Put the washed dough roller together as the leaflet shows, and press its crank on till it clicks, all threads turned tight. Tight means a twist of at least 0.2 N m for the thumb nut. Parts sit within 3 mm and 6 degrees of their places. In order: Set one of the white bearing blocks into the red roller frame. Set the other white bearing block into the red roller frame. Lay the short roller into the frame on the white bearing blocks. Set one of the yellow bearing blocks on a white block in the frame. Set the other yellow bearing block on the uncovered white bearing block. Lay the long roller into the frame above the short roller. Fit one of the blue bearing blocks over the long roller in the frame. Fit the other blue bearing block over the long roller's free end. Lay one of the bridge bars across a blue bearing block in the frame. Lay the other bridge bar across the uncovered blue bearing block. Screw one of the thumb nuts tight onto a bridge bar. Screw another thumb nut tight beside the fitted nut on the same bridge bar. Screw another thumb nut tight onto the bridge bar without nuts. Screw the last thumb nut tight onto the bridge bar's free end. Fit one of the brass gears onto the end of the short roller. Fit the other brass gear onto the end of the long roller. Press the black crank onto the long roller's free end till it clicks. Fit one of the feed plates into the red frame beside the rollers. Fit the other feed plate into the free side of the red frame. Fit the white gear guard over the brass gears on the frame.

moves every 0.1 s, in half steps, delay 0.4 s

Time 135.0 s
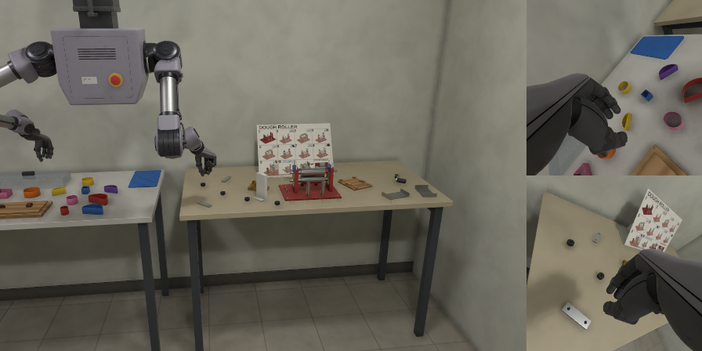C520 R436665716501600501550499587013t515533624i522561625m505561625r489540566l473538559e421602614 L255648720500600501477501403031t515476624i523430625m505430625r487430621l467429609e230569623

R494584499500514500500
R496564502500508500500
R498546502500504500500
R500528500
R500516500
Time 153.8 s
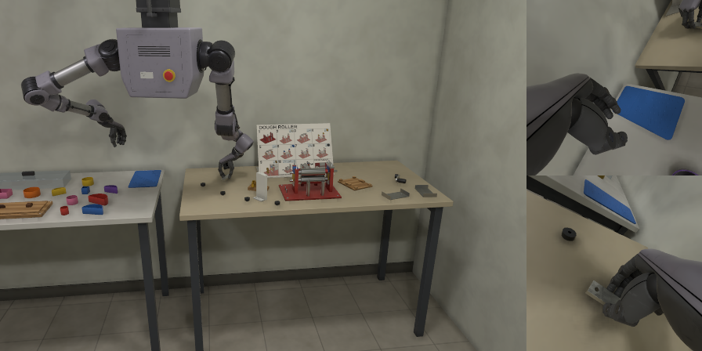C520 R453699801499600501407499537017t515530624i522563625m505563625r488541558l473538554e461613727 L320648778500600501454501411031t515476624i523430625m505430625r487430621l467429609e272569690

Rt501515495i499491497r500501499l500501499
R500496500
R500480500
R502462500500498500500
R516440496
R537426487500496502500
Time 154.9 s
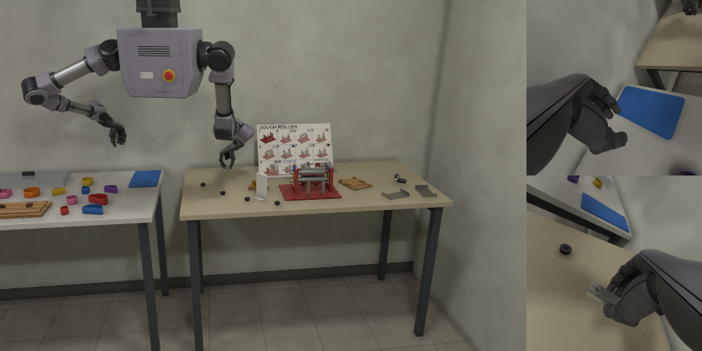C520 R456684799498600501406498535017t514530624i522562625m505563625r488543555l472540551e462616719 L320648779500600501454501411031t515476624i523430625m505430625r487430621l467429609e272569690

R607464454498482502500
R603466454498480502500
R605466452500480502500
R604468450500480502500
R604468448498480502500
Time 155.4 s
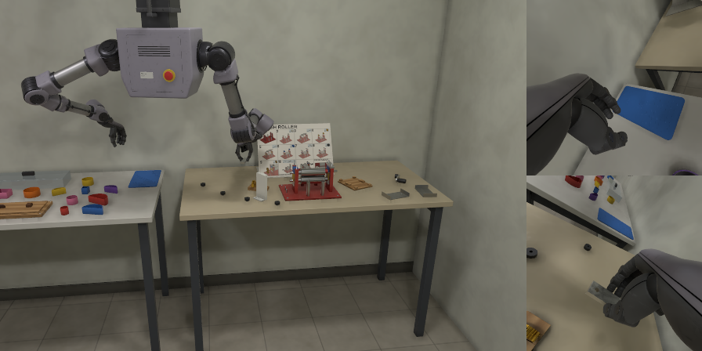C520 R481671789498600501403498523017t514530624i522562625m505563625r488543555l472540551e483616711 L320648779500600501454501411031t515476624i523430625m505430625r487430621l467429609e272569691

R604468448498480502500
R604468446498480502500
R603472442498482502500
R599474442500484502500
R599480438500486500500
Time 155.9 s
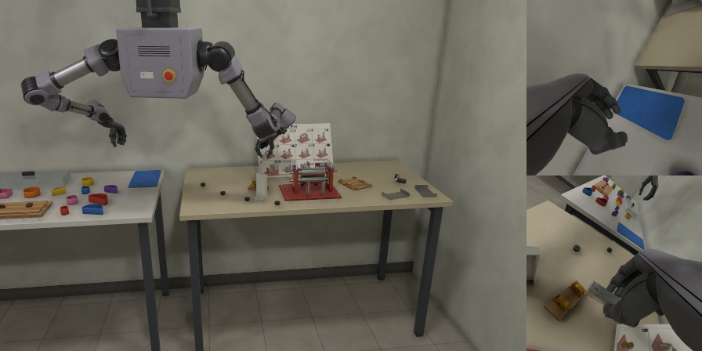C520 R508663776496600500400496505017t514530624i522562625m505563625r488543555l472540551e506607704 L320648778500600501454501411031t515476624i523430625m505430625r487430621l467429609e272569690

R593490437498488500500
R566514451498492500500
R535532473
R511536489500498500500
R502524498
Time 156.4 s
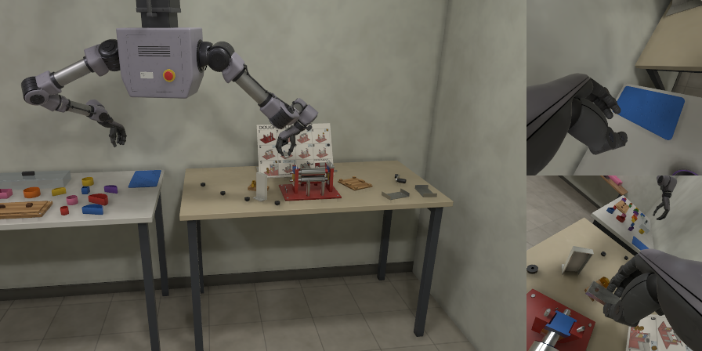C520 R533656762495600499401495490017t514530624i522562625m505563625r488543555l472540551e523594699 L320648779500600501454501411031t515476624i523430625m505430625r487430621l467429609e272569690

R500512500t503514496
hold
hold
hold
hold
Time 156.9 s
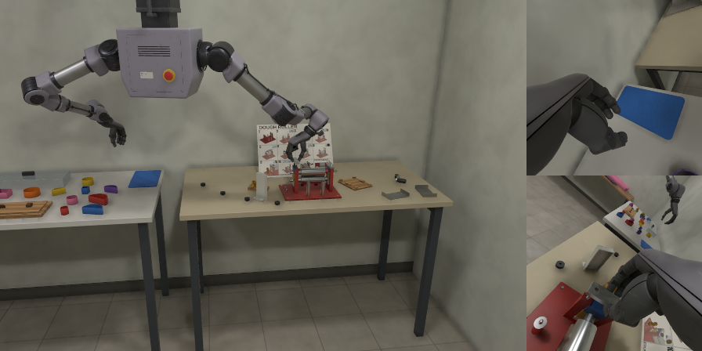C520 R543661755494600499401494486017t514530624i522562625m505563625r488543555l472540551e524593701 L320648778500600501454501411031t515476624i523430625m505430625r487430621l467429609e272569690

R500500500500500498500
R500504500
R500506500
R500508500
R500508500t501515496
R500508500
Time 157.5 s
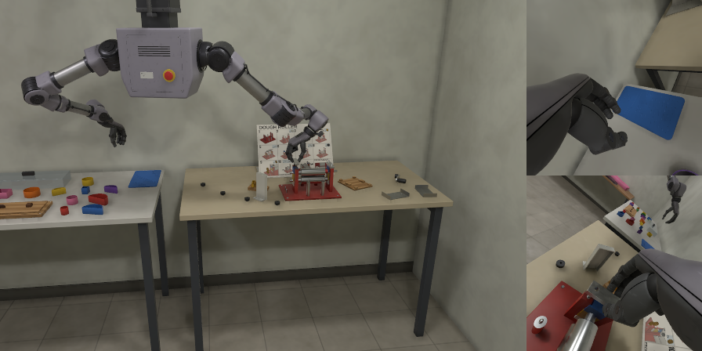C520 R543662755495600499401495486017t515530624i522562625m505562625r488543555l472540551e524593701 L320648778500600501454501411031t515476624i523430625m505430625r487430621l467429609e272569690

R500508500
hold
hold
hold
R500510500
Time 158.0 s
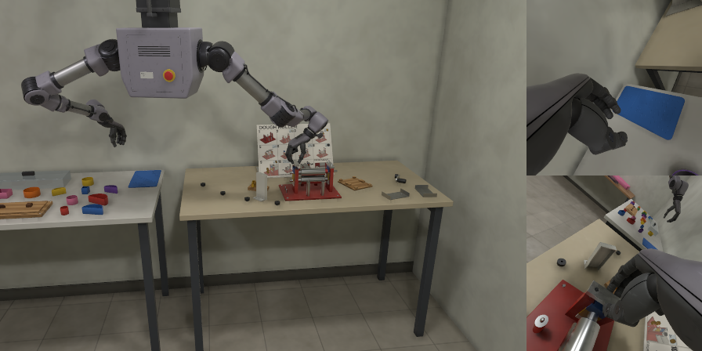C520 R543664755495600499401495486017t515530624i522562625m505562625r488543555l472540551e523594702 L320648778500600501454501411031t515476624i523430625m505430625r487430621l467429609e272569690

R500518500
R498518500
R500512500
R502506502
hold
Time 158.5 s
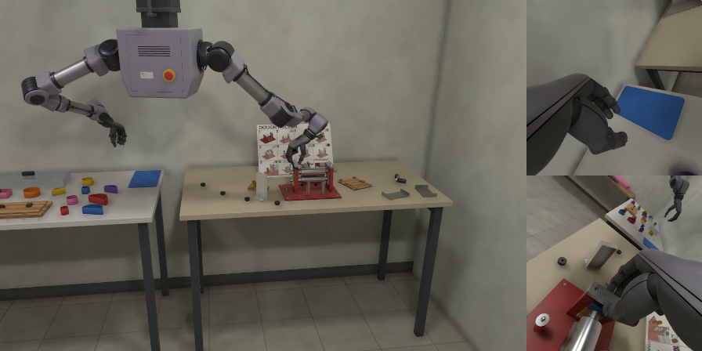C520 R543666755495600499401495486017t515530624i522562625m505562625r488543555l472540551e522595703 L320648778500600501454501411031t515476624i523430625m505430625r487430621l467429609e272569690

R500500500
hold
Rt501511497i500494498m500495498
Rt500504499i500498499m500498499
Rt500499500i500501500m500501500
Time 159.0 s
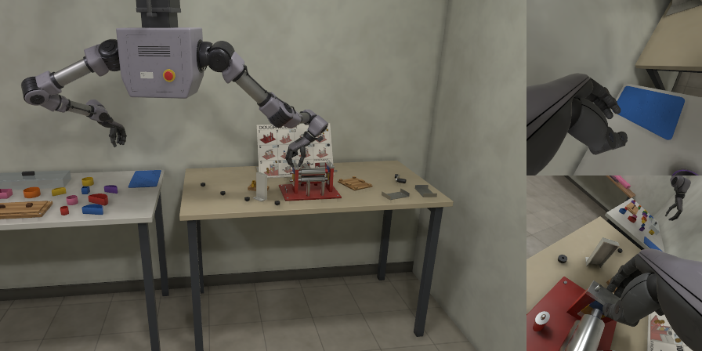C520 R543668755495600499401495486017t515530624i522562625m505562625r488543555l472540551e521595705 L320648779500600501454501411031t515476624i523430625m505430625r487430621l467429609e272569690

hold
Rt500499500i500501500m500501500
Ri500501500m500501500
R500498500t500497500i500503500m500503500
R500482500t500494500i501507500m500506500r500499503l500499502
R494466501t500493500i501507500m500507500r500497506l500499504
R463460497500502500500r500498507l500499504
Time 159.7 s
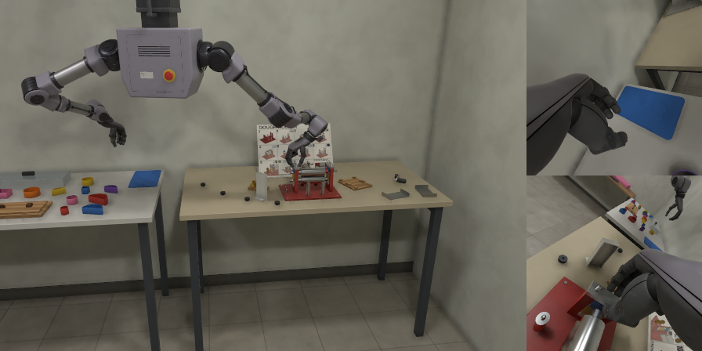C520 R543668755495600499401495486021t515528624i522564625m505564625r488543555l472540551e521595705 L320648778500600501454501411031t515476624i523430625m505430625r487430621l467429609e272569690

R425468494500504500500i500502500m500503500r500499506l500499505
R395490488500506500500i500501500r500500504l500499504
R388508489500508500500t501500500r500499503l500499503
R384520489502510502500
R386526491502510502500r500500501l500500501
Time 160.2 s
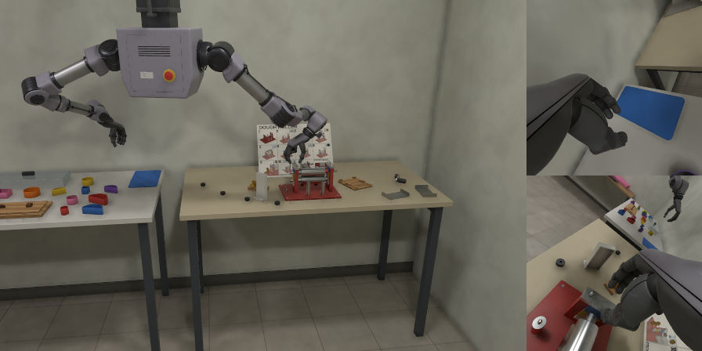C520 R540662755496600499401496487035t514521624i523572625m505571625r489541561l473539555e523594699 L320648779500600501454501411031t515476624i523430625m505430625r487430621l467429609e272569690

R388530491500510500500
R388534493500510498500
R390536490502512498500
R392536490502512498500
R392538490500512498500
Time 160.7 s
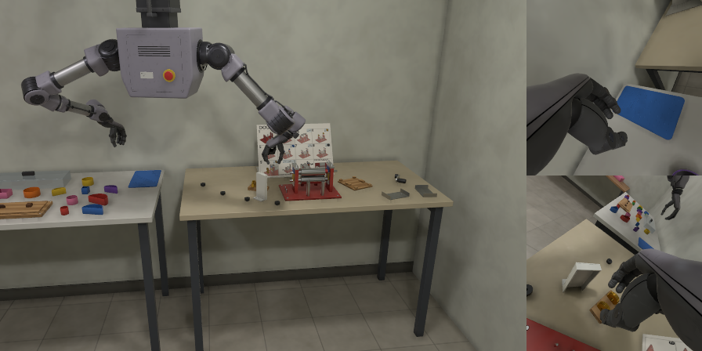C520 R513664752497600499400497493037t515521624i523573625m505573625r489540566l473538559e518599682 L320648778500600501454501411031t515476624i523430625m505430625r487430621l467429609e272569690

R390540492500510498500
R394544492500510498500
R394548490500510498500
R398554491500508498500
R406558492502506500500
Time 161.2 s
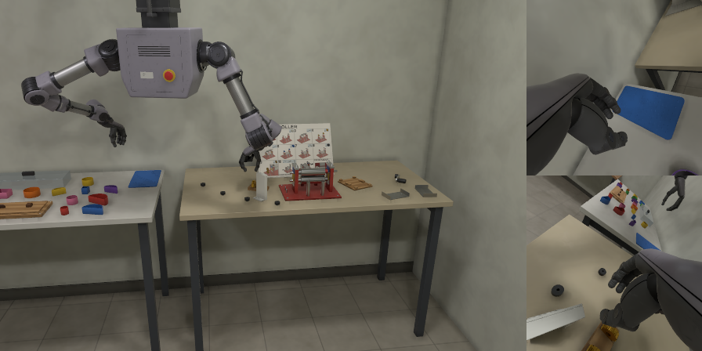C520 R485673750499600500400499503037t515521624i523573625m505573625r489540566l473538559e495613675 L320648778500600501454501411031t515476624i523430625m505430625r487430621l467429609e273569690

R431556495502504500500
R461550495
R484538498500502498500
R496522501
R500510500
